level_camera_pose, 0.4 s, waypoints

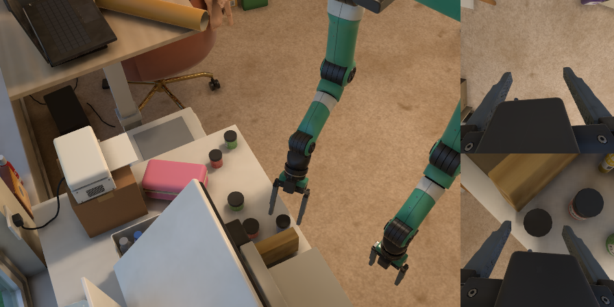R 56 1472 841, -22 85 -48, -90 0 43, 80. L 342 1549 683, 0 100 0, -71 0 71, 80. Base. Camera 2224, -6 80 59, 100 8 0
R514868460478585452410500543080 L586887421500600500429500571080 B500500500

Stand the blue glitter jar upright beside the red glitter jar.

R512876455478584451409500542080 L585887420
